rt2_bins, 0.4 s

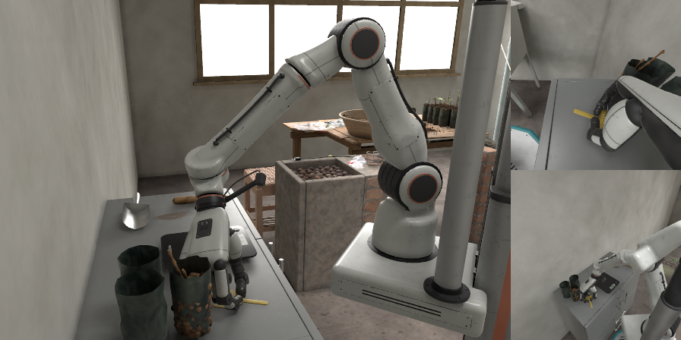R 293 409 797, -32 -11 -94, -27 96 -2, 0, tips 25 51 154, 26 78 157, 9 64 90, -14 60 80, -31 59 73. Camera -86 990 1297, 48 -82 -30, -87 -50 -1

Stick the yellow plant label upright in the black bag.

0 129 122 136 128 128 128 254 128 128 128 128 128 128 128 128 128 128 128 128 128 128 128
